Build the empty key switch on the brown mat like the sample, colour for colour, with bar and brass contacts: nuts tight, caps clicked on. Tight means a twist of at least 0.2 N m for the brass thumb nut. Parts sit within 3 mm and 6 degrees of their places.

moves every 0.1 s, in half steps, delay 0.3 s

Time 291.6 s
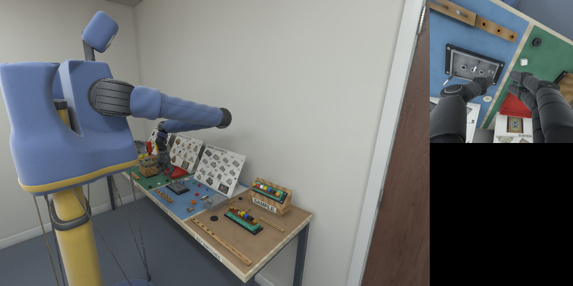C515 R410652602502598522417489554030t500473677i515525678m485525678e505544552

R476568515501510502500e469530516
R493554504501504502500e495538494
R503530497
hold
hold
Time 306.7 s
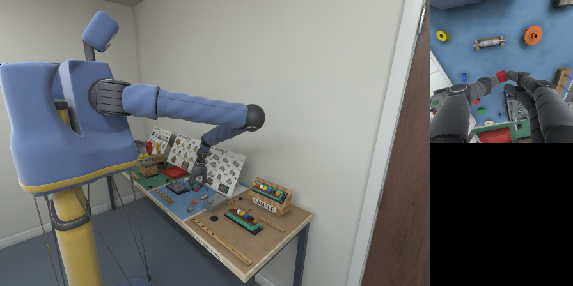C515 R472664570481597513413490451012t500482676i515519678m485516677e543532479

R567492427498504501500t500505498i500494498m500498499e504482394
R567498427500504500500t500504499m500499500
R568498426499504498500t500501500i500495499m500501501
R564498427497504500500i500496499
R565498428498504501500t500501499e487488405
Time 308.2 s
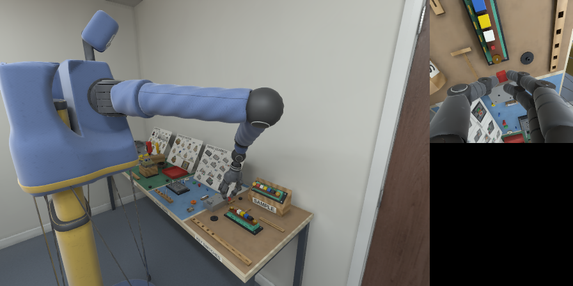C515 R525652515483597515408489462012t500483676i515519678m485515678e536515407

hold
hold
R496496501
hold
R497500500502502499500e496514493
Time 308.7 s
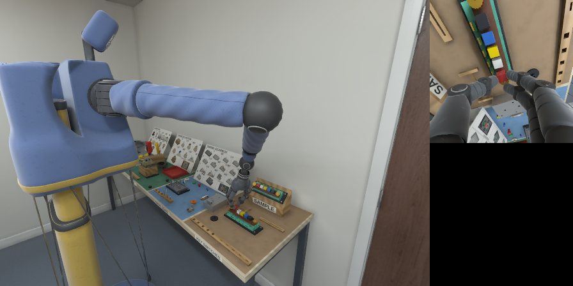C515 R532658507483597515407489464012t500483676i515519678m485515678e534517402

R500508500502506499500e496516493
R499510498502508499500
R498506501
R496504501
R497504500
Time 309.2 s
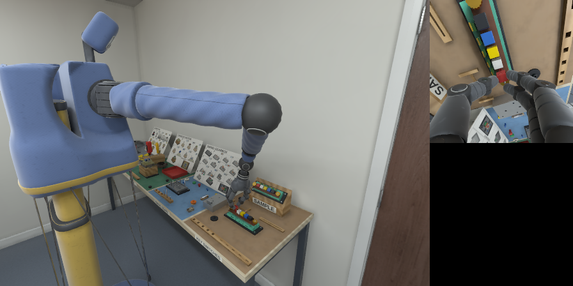C515 R532659507484597516406490466012t500483676i515519678m485515678e534519401

R497504500
R497504500
R497502500
hold
hold
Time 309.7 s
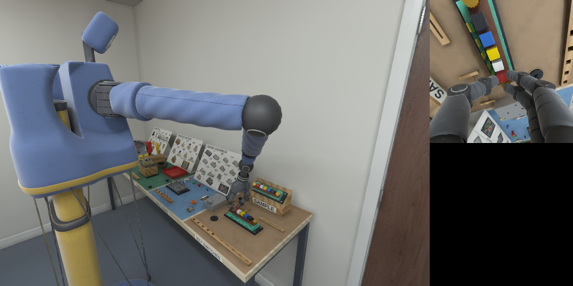C515 R532662507484597517406490468012t500483676i515519678m485515678e534520401

hold
Ri500498500
Rt500501500i500499500
Rt500498500i500501500m500502500
Rt500497500i500503500m500503500
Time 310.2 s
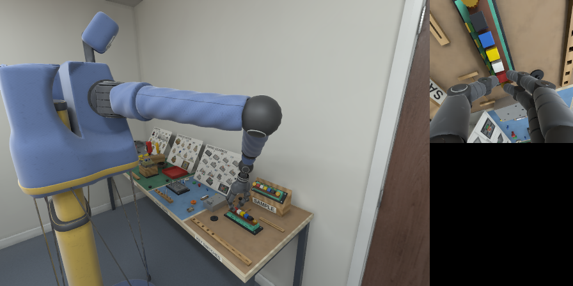C515 R532662507484597517406490468012t500483676i515519678m485515678e534520401

Rt500495500i500504500m500505500
Rt500495500i500504500m500505500
Ri500501499m500504500
Rm500503500
hold
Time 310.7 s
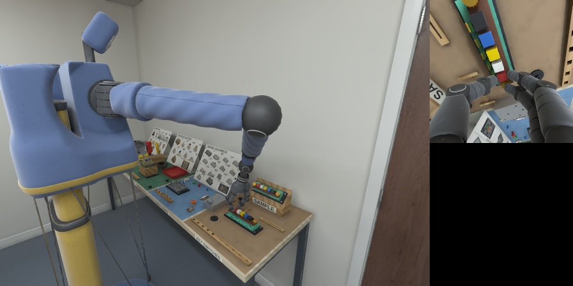C515 R532662507484597517406490468017t500480677i515522679m485518678e534520401

hold
R497488500498504501500
R497472500498510501500
R497470497495528504500
R497482490491552508500
